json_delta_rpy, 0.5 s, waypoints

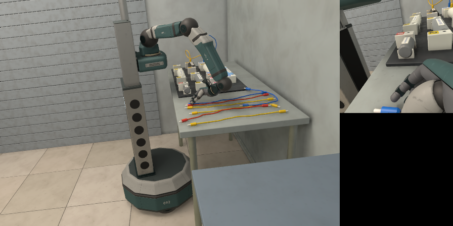R 219 -317 825, -76 17 -62, 25 97 -3, 13, tips 15 27 124, 16 65 125, 6 43 74. Base. Camera -169 -1700 1371, 16 91 -39, 97 -22 -10

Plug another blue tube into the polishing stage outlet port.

{"arm": {"position": {"x": 0.1, "y": 0.0, "z": -12.1}, "rotation": {"roll": 0.8, "pitch": 0.8, "yaw": 0.0}, "grip": 0.09, "thumb": {"thumb_x": -0.5, "thumb_y": 4.4, "thumb_z": -0.7}, "index": {"index_x": -0.1, "index_y": -3.1, "index_z": -0.2}, "middle": {"middle_x": -0.1, "middle_y": 0.1, "middle_z": -0.3}}}
